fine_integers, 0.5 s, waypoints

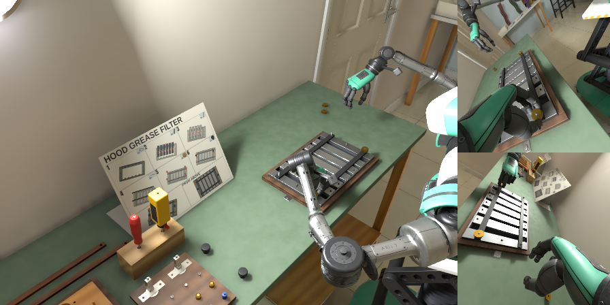R 470 -403 152, 0 -1 -100, 63 78 -1, 37, tips 15 21 124, 24 73 126, 7 73 125, -10 40 66, -21 39 60. L 455 66 53, 0 0 -100, 17 99 0, 15, tips 16 -31 124, 26 -63 125, 5 -59 124, -10 -43 56, -22 -42 51. Base. Camera 227 1054 991, 39 -68 -62, -87 -50 1
47009,-40274,15190,10390,29576,-212,3691,1464,2097,12398,2396,7312,12569,657,7265,12496,-977,4022,6592,-2113,3939,5963,45496,6625,5326,2609,31265,-38,1510,1581,-3077,12389,2632,-6268,12548,490,-5904,12450,-1026,-4266,5619,-2194,-4161,5096,0,0,0

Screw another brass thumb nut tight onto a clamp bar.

46961,-40258,15204,10388,29576,-208,3694,1475,2090,12398,2394,7309,12571,656,7270,12493,-982,4016,6585,-2173,3923,5888,45449,6608,5291,4171,31145,60,40,1271,-5846,11209,2113,-4428,11852,536,-4907,11959,-1064,-4205,5585,-2156,-4163,5099,0,-2,0
